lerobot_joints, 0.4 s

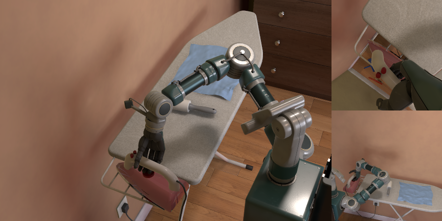R joints -62 145 74 104 120 -63 148, 491 55 989, -2 87 -50, 10 -49 -87, 54, tips 15 13 124, 21 82 125, 5 81 125, -13 86 122, -27 84 109. Torso joints 564. Camera -73 753 2094, 39 -61 -70, -87 -48 -6
{"j1.pos": -62.1, "j2.pos": 144.9, "j3.pos": 73.9, "j4.pos": 104.4, "j5.pos": 120.4, "j6.pos": -63.2, "j7.pos": 148.1, "grip.pos": 56, "thumb_x.pos": 14.9, "thumb_y.pos": 12.9, "thumb_z.pos": 124.2, "index_x.pos": 20.8, "index_y.pos": 82.2, "index_z.pos": 125.3, "middle_x.pos": 4.8, "middle_y.pos": 81.2, "middle_z.pos": 125.2, "ring_x.pos": -12.9, "ring_y.pos": 86.4, "ring_z.pos": 121.5, "little_x.pos": -27.3, "little_y.pos": 83.6, "little_z.pos": 109.0, "t1.pos": 563.7}

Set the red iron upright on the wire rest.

{"j1.pos": -54.8, "j2.pos": 138.7, "j3.pos": 67.6, "j4.pos": 105.3, "j5.pos": 125.9, "j6.pos": -65.0, "j7.pos": 140.4, "grip.pos": 66, "thumb_x.pos": 15.1, "thumb_y.pos": 12.6, "thumb_z.pos": 124.2, "index_x.pos": 20.8, "index_y.pos": 80.8, "index_z.pos": 125.3, "middle_x.pos": 3.7, "middle_y.pos": 99.7, "middle_z.pos": 124.7, "ring_x.pos": -12.1, "ring_y.pos": 82.5, "ring_z.pos": 121.4, "little_x.pos": -27.6, "little_y.pos": 84.1, "little_z.pos": 109.0, "t1.pos": 563.1}
